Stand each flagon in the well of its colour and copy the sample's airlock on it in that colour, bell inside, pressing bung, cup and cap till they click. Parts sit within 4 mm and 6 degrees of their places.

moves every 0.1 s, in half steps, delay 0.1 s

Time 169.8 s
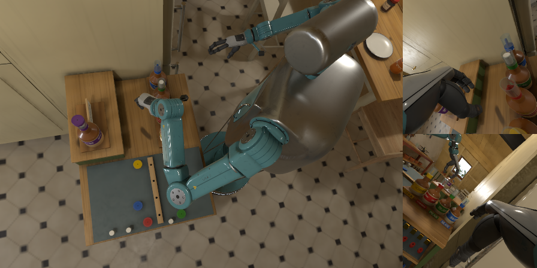C571 R562749426453588490414452483096t515488623i521606624m504606625e671693449 L482739344498600500581502442043t515482624i524424626m506424626e517715262

L470526394500472500500e532456414
L470528394499472498500
L469528396497472499500
L469528396498470501500
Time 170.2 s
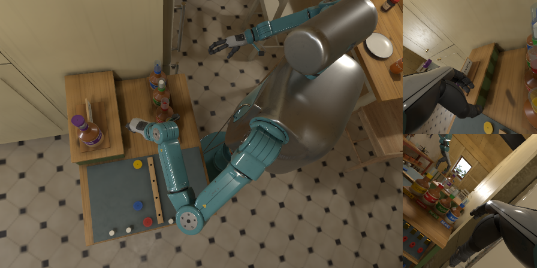C571 R562749426453588490414452483096t515488623i521606624m504606625e671693449 L475744321498600500591502458043t515482624i524424626m506424626e524707243

L469528396500470500500
L470530395500470500500
L470530395500470500500
L470532395497470499500
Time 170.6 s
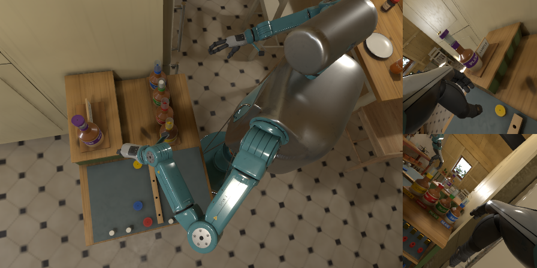C571 R562749426453588490414452483096t515488623i521606624m504606625e671693449 L469750300499600500598501479043t515482624i524424626m506424626e532699232

L469532396497470499500
L469534398500472500500
L471534397500472500500
L471536397498474501500e520504496
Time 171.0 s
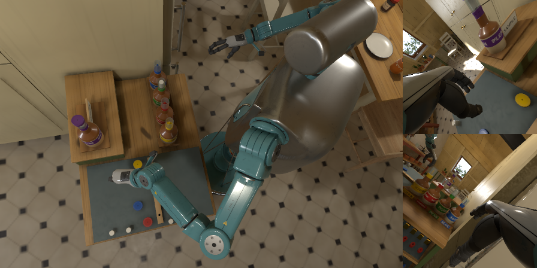C571 R562749426453588490414452483096t515488623i521606624m504606625e671693449 L461758275500600500600500502043t515482624i524424626m506424626e542701228

L469536398498474501500
L469538398498476501500
L472540399500478500500
L473542401500480500500
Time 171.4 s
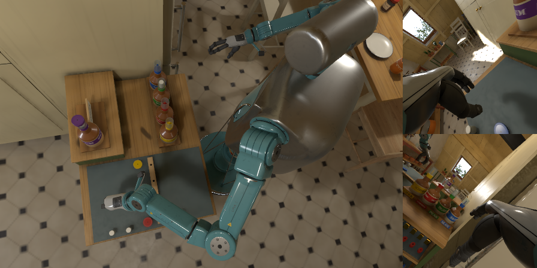C571 R562749426453588490414452483096t515488623i521606624m504606625e671693449 L455765253500600500598500520043t515482624i524424626m506424626e543702228

L472544404500482500500
L473548412498486501500
L477550423498490501500e473504513
L484544446
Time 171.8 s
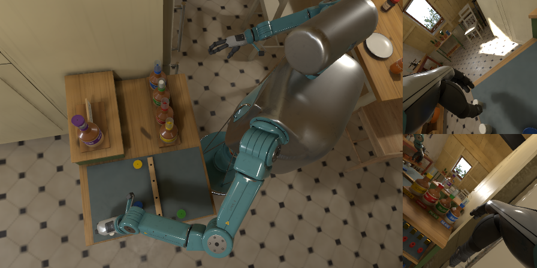C571 R562749426453588490414452483096t515488623i521606624m504606625e671693449 L449774236500600500595500531043t515482624i524424626m506424626e541703230

L491532471
L496518491
hold
hold
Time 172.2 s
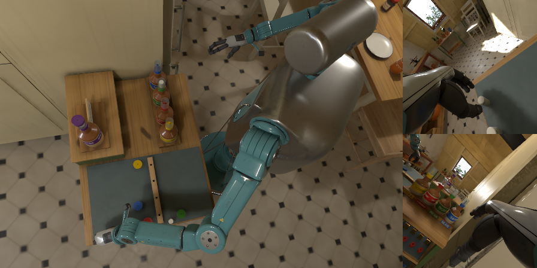C571 R562749426453588490414452483096t515488623i521606624m504606625e671693449 L447781228500600500594500533043t515482624i524424626m506424626e537704232

L500500500
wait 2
L498522501t500495500i500506500m500506500
L498542501
L498544501t500495500i500506500m500506500
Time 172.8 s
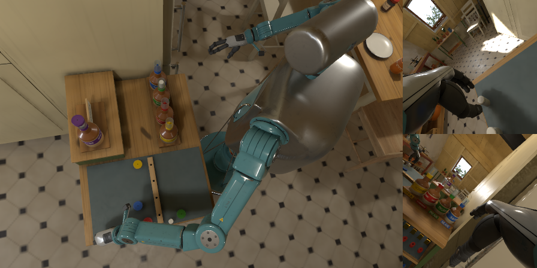C571 R562749426453588490414452483096t515488623i521606624m504606625e671693449 L447783228500600500594500533041t515481624i524426626m506425626e536705233

L501534502t500496500i500506500m500506500
L501518502t500496500i500506500m500506500
Lt500496500i500506500m500506500
Lt500496500i500506500m500506500
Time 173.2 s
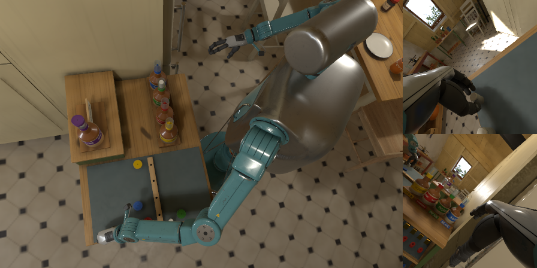C571 R562749426453588490414452483096t515488623i521606624m504606625e671693449 L447790228500600500594500533027t516476624i524434626m506434626e535709237

Lt499496500i500506500m500506500
Lt499496500i500506500m500506500
Lt500495500i500506499m500506499
Lt500498499i500502499m500502499
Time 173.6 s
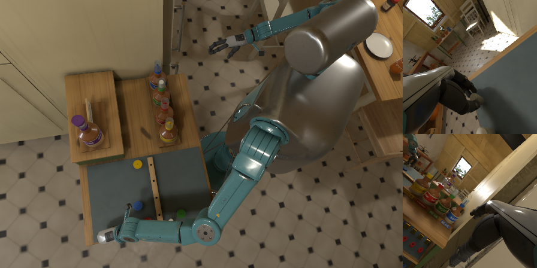C571 R562749426453588490414452483096t515488623i521606624m504606625e671693449 L447790229500600500594500533016t515472625i524441626m506441626e535709237

Lt501493498i499502499m500503498
Lt501489497i499504499m500504498
L501492502t501488497i499505498m500505497
L500478506i499506498m500506497
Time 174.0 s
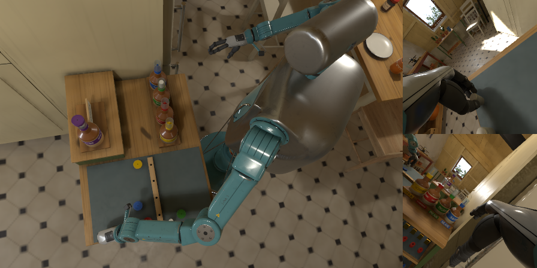C571 R562749426453588490414452483096t515488623i521606624m504606625e671693449 L447790228500600500594500533014t515471624i524442626m506442626e535709237

L505464524
L512456551500504500500
L517452575500510500500
L522452592500516500500
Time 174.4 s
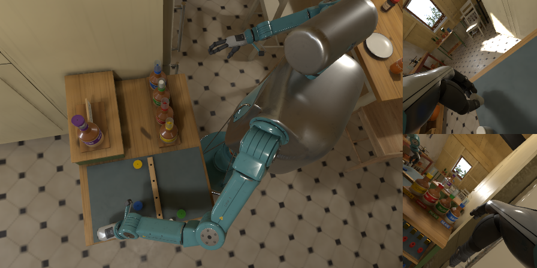C571 R562749426453588490414452483096t515488623i521606624m504606625e671693449 L449782236500600499595500531014t515471624i524442625m507442625e540707232

L527456599502520499500
L528458601502524499500
L530458600502526499500
L531460602499528498500e496484491
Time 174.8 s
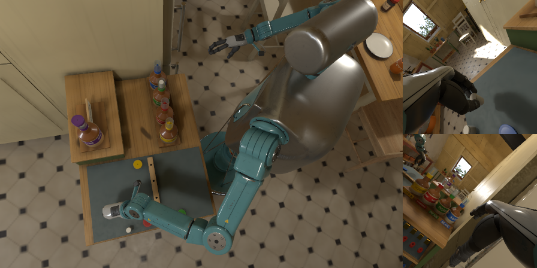C571 R562749426453588490414452483096t515488623i521606624m504606625e671693449 L454774254499600500598501519014t515471624i524442625m507442625e543706231

L532460601499528498500
L532460599501530497500
L534458599502532499500
L534458600502532499500
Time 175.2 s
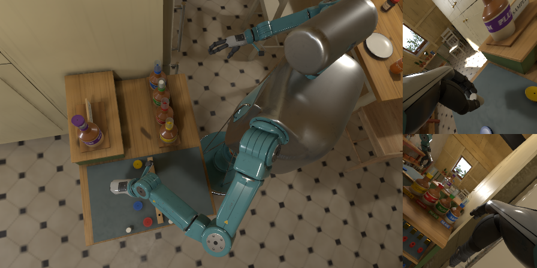C571 R562749426453588490414452483096t515488623i521606624m504606625e671693449 L461765275500600499600500498014t515471624i524442625m507442625e541703230

L534458600502534499500
L535458598502534499500e461484509
L537456597500534500500
L537456597499532498500
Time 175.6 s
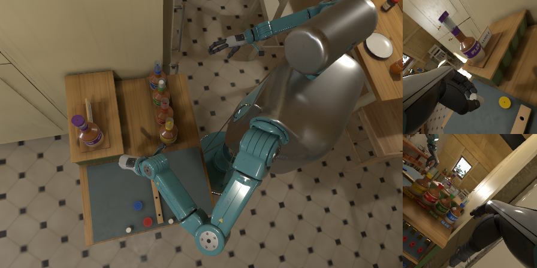C571 R562749426453588490414452483096t515488623i521606624m504606625e671693449 L468756296499600500597500474014t515471624i524442625m507442625e535701231

L537456597501532497500
L539454596502532499500
L541454596502532499500
L541454596502530499500
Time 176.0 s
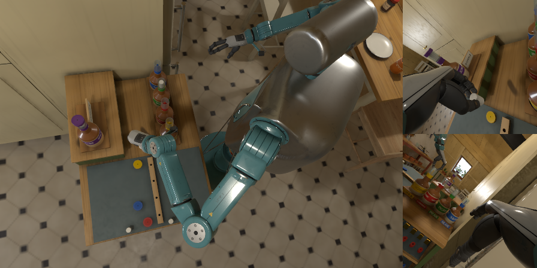C571 R562749426453588491414452483096t515488623i521606624m504606625e671693449 L478745319500600499587500450014t515471624i524442625m507442625e524703240

L541454596502528499500
L543456595500526500500
L545456594500524500500t501488497m499505498
L547456593502522499500
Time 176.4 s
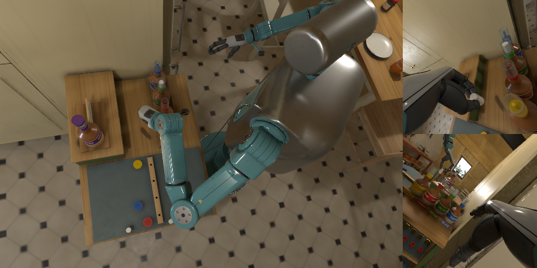C571 R562749426453588491414452483096t515488623i521606624m504606625e671693449 L485737336500600500577500436014t515471624i524442625m507442625e518709252

L544462588502516499500
L541472579500512500500
L534486562
L522502539
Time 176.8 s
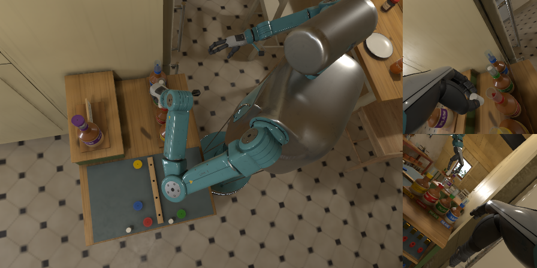C571 R562749426453588491414452483096t515488623i521606624m504606625e671693449 L496729356499600500567500426013t515470624i524442626m506442625e511715275

R500500500 L509510518501500497500
L502508506
hold
hold
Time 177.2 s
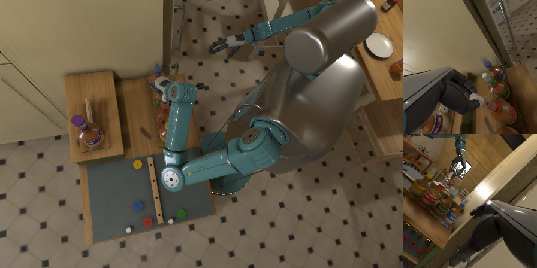C571 R562749426453588490414452483096t515488623i521606624m504606625e671693449 L498730360500600500567500426013t515470624i524442626m506442625e511716278

hold
hold
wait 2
L500510500502500499500
L501522502
